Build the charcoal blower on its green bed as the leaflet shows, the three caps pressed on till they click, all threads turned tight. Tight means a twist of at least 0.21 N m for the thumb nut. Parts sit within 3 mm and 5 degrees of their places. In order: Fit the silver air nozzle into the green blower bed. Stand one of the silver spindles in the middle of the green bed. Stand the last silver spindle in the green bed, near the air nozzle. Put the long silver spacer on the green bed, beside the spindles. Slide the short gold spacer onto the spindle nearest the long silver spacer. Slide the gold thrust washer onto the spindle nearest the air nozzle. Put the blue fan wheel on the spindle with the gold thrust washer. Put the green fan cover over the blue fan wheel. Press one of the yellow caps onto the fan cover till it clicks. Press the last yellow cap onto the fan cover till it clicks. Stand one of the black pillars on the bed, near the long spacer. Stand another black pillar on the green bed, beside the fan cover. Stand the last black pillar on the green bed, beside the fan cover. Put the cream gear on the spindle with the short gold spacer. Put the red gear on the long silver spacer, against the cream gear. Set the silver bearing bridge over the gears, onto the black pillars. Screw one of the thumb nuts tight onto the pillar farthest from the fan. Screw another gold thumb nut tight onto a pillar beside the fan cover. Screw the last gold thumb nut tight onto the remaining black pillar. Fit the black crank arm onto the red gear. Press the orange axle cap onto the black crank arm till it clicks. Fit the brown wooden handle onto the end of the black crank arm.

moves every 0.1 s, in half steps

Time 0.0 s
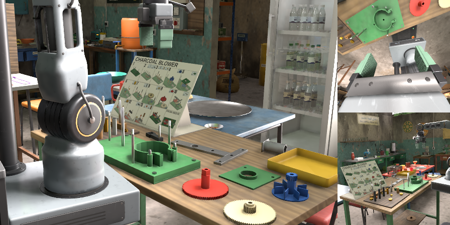C514 R490527540501600501553500415094e442482470

hold
B504500506
B515500521
B528501539
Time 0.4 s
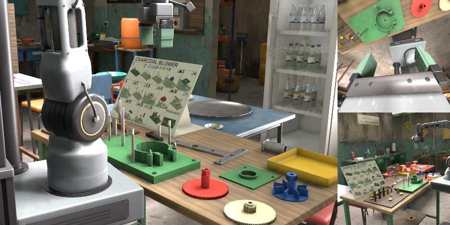C514 R491527545501600501556500417094e444482471

R502502504 B536502552
B538502555
B534502548
B525501533
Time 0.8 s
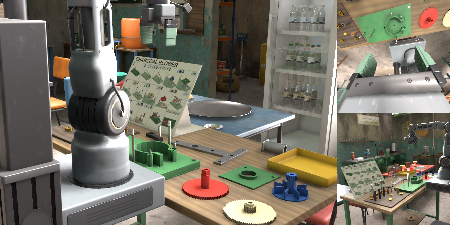C514 R490527563500600501569500428094e456482482

B512500514
R499498497
hold
hold
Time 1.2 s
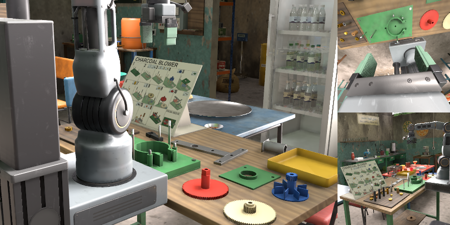C514 R491527564501600501570500428094e458482485

hold
hold
R515494503500502500460
R532492510500508500460
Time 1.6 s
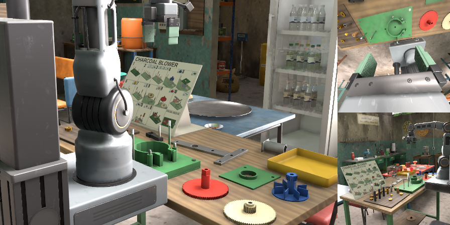C514 R493526565501600501569500427094e459482486

R556512517502516501460
R575536522503520502460
R582552525503524502500
R582560525502530501500
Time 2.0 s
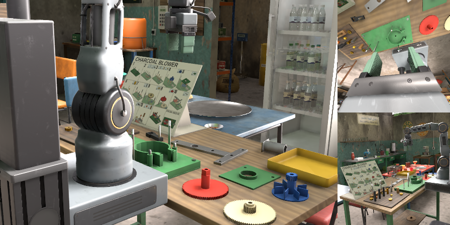C514 R507533569499600502558503418065e463482495

R582562525504532501500
R581562524504532501500
R579562523504534501500
R578560524504536501500
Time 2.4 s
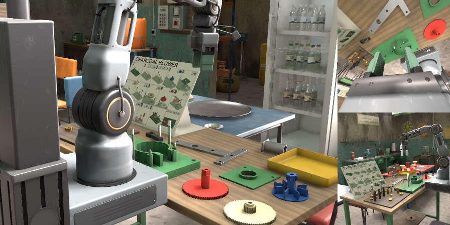C514 R527549575498600506532506406052e473484506

R578560524504536501500
R576558523506536499500
R575558522506536499500
R575558522506536499500
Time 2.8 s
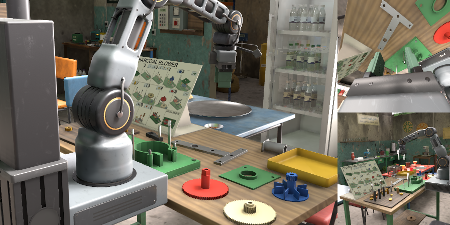C514 R543562580499600509505509401052e484489516

R576558523504536498500
R576560523504534498500
R578560524506534499500
R581560524506536499500
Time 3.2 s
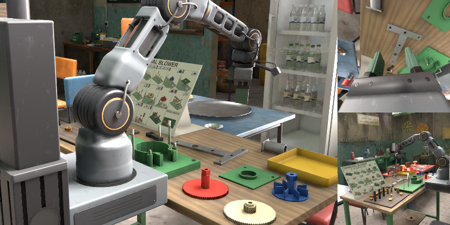C514 R561575585502599512479512403052e497498524

R582562525504534498500
R582564525505532496500
R581564524505532496500
R579564523504528498500
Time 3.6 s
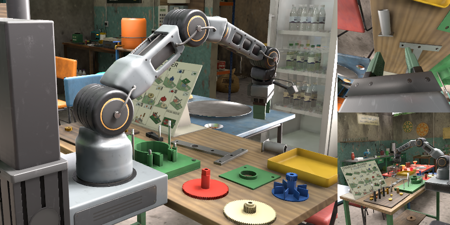C514 R579589590506599514456515412052e510513531

R572566523502524497500
R562566519502520497500
R540552513502512497500
R517536507
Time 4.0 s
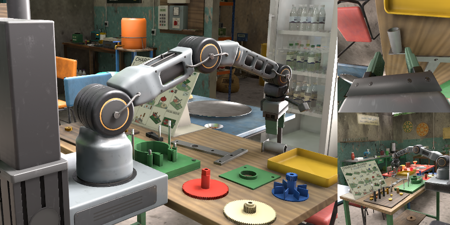C514 R590602593509599514446517418052e519531536

R503518502
R500508500
hold
hold
hold
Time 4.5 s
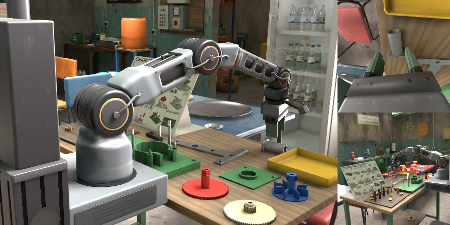C514 R590604593510598514446517418052e520532536

R499520502496500502500
R497544501494500505500
R501560503494500505500
R504562505
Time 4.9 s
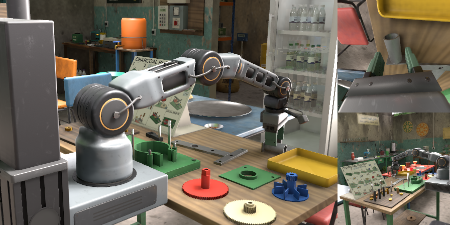C514 R590613594507599511445513417052e521540538

R504548505
R502528504
R500512500
R500504500
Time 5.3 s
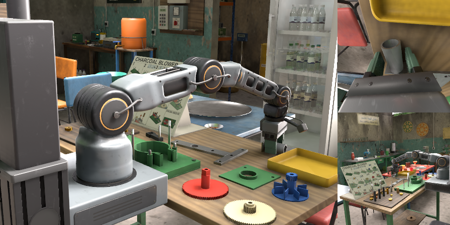C514 R590619594507599511445513417052e522546539

hold
R500500500500500500460
R500500500500500500460
R500500500500500500460
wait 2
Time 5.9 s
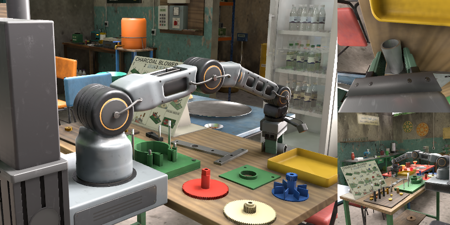C514 R590619594507599511445513417041e522546539

R500500500500500500460
R500500500500500500464
hold
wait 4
R499482497
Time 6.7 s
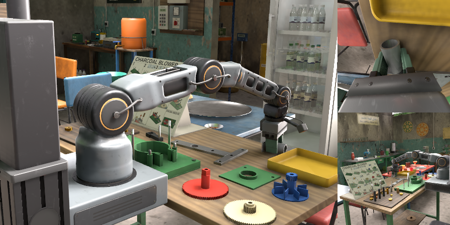C514 R590619594507599511445513417034e522546539

R497460493500502500500
R497434483500508500500
R496418471499516502500
R500420451499522502500
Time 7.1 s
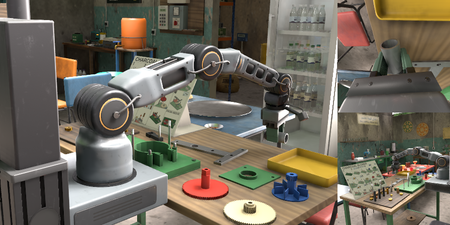C514 R589606591507599510440513421034e520534536

R502432433500528500500
R504450423500532500500
R508466418497534501500
R509482416497534501500
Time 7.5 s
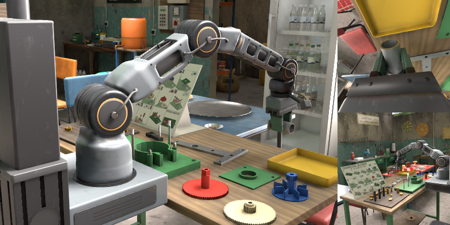C514 R591595574510599508423512437034e518519527

R509492416500534500500
R509496416500534500500
R511498417499534502500
R511500413499534502500
